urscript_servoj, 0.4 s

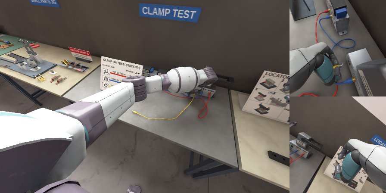R joints 28 48 6 116 43 -77 16, 667 -456 310, 29 0 -96, 96 0 29, 11, tips 24 36 133, 26 81 135, 9 54 93. L joints 72 5 -75 63 45 -90 157, 804 -123 43, 30 -45 -84, 4 -88 48, 0, tips 25 -42 133, 28 -69 136, 8 -56 78. Torso joints 560. Base. Head 22 49. Camera 112 29 678, 61 25 -75, 37 -93 0
servoj([0.4823, 0.8406, 0.1020, 2.0237, 0.7518, -1.3446, 0.2782]) # right
rq_move(231) # right
set_thumb([0.024, 0.036, 0.133]) # right
set_index([0.026, 0.081, 0.135]) # right
set_middle([0.009, 0.054, 0.093]) # right
servoj([1.2641, 0.0810, -1.3060, 1.1025, 0.7870, -1.5657, 2.7414]) # left
rq_move(255) # left
set_thumb([0.025, -0.042, 0.133]) # left
set_index([0.028, -0.069, 0.136]) # left
set_middle([0.008, -0.056, 0.078]) # left
set_torso([0.560])
set_base([0.000, 0.000, 0.0000])
set_head([0.3815, 0.8516])

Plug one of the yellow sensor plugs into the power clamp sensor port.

set_index([0.025, 0.082, 0.135]) # right
servoj([1.2778, 0.0511, -1.2948, 1.0163, 0.7845, -1.5356, 2.6954]) # left
set_thumb([0.026, -0.050, 0.129]) # left
set_index([0.029, -0.060, 0.131]) # left
set_head([0.3785, 0.8506])
